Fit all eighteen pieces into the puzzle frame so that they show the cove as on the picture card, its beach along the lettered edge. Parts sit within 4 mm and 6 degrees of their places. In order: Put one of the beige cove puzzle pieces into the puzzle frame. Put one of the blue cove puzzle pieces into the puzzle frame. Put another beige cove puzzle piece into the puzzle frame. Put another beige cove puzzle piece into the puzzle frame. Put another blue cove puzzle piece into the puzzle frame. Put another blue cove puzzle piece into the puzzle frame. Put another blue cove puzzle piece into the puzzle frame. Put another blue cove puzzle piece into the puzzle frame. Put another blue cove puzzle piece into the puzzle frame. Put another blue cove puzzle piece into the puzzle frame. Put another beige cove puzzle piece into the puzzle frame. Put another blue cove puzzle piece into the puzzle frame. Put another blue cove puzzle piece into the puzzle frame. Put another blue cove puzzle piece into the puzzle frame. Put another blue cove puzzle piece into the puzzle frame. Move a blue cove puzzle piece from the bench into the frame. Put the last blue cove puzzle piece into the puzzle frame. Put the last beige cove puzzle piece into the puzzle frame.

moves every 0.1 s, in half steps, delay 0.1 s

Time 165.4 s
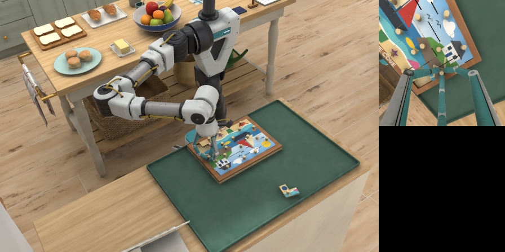C544 R493789507500600500451500413011t500488700i510506699m490506700e407725526

Rt500492500i507504500m493504500
Rt500493500i506503500
hold
hold
R501484504
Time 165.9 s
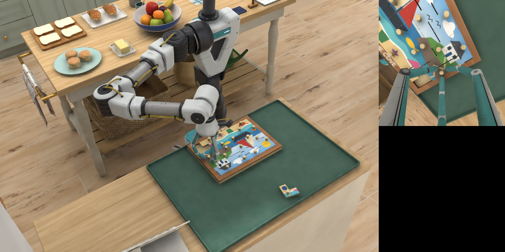C544 R493789507500600500451500413027t500480700i517510699m483510700e407725526

R503470503
R513458496500502500500
R528454486500506500500
R558458466500510500500
R587468447500516500500
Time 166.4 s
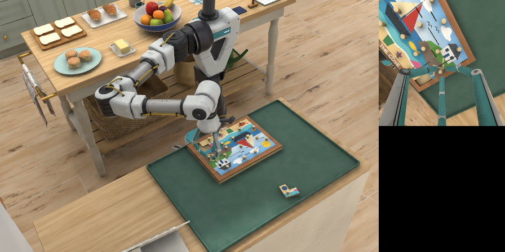C544 R495783506500600500449500414027t500480700i517510699m483510700e409724525

R618480427500522500500
R637488416499526501500e637496434
R649494408499528501500e649492440
R653496406497530500500
R654496405497530500500
